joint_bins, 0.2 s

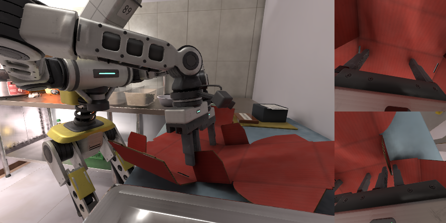R joints 107 23 -111 80 -79 74 56, 541 -110 60, 15 0 -99, -3 -100 0, 16. L joints 101 15 -109 83 -89 71 67, 521 37 17, 22 0 -98, -1 -100 0, 110. Torso joints 284. Base. Camera 677 -424 249, -53 81 -24, 83 55 1

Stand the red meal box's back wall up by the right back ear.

125 119 131 105 135 136 113 37 128 128 128 128 128 128 128 255 128 128 128 128
